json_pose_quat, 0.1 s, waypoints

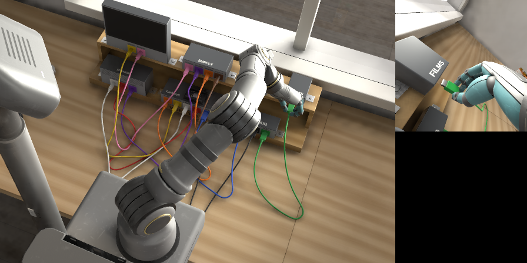R 566 -190 922, 11 -7 -99, -8 -100 6, 9, tips 11 31 104, 20 53 105, 5 51 104. Base. Camera -395 -268 2160, 53 19 -83, 39 -92 4
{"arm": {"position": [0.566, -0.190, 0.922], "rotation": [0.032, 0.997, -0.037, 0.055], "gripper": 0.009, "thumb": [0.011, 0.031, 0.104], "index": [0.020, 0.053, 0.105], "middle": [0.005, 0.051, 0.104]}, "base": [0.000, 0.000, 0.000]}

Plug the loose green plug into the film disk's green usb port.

{"arm": {"position": [0.579, -0.188, 0.922], "rotation": [0.030, 0.998, -0.037, 0.048], "gripper": 0.000, "thumb": [0.015, 0.050, 0.096], "index": [0.018, 0.041, 0.101], "middle": [0.005, 0.042, 0.100]}}
